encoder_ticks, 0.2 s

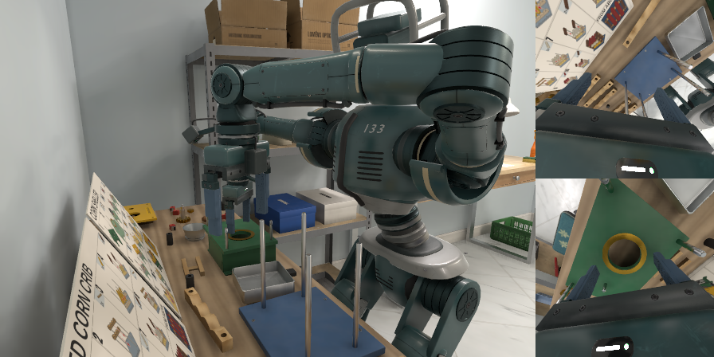R joints 113 70 -123 135 -93 77 -71, 320 -266 106, 1 0 -100, 72 70 1, 96. L joints 120 32 -106 95 -65 88 -1, 460 129 271, 0 -1 -100, -87 -50 0, 110. Torso joints 370. Base. Camera 648 637 455, -42 -88 -22, -90 43 -2
3335,2848,653,3583,991,2923,1237,96,3414,2413,840,3127,1311,3054,2032,110,370,0,0,2048

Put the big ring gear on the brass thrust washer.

3371,2877,681,3530,1027,2975,1149,96,3414,2413,840,3126,1311,3054,2032,110,370,0,0,2048
